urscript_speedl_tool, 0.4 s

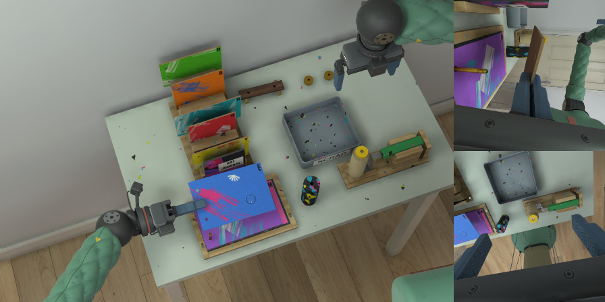R 245 1347 772, 0 100 0, 95 0 30, 110. L -118 1596 578, 94 13 33, 19 -97 -16, 2. Base. Camera 1708, -3 91 41, 100 4 0

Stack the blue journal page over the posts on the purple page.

speedl(in_tool([0.000, 0.000, 0.000, 0.00, 0.00, 0.00]), a=5) # right
rq_move(0) # right
speedl(in_tool([-0.058, -0.078, 0.009, 0.27, -0.04, -0.45]), a=5) # left
rq_move(255) # left
set_base([0.000, 0.000, 0.000])
